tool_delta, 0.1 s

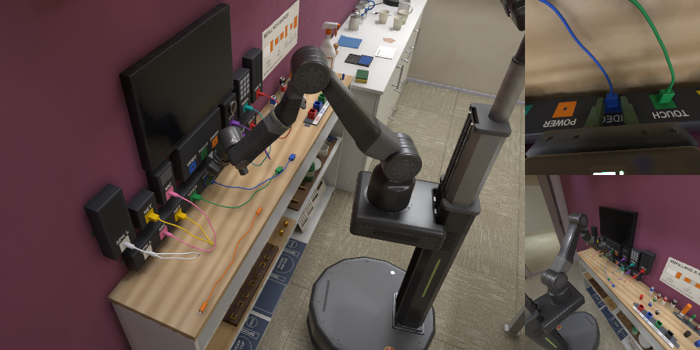R -185 1046 1135, -39 91 17, -42 -1 -91, 29. Base. Camera 1113, 0 67 74, 100 0 0

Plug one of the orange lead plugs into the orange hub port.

R501498470500500501500 B500500500
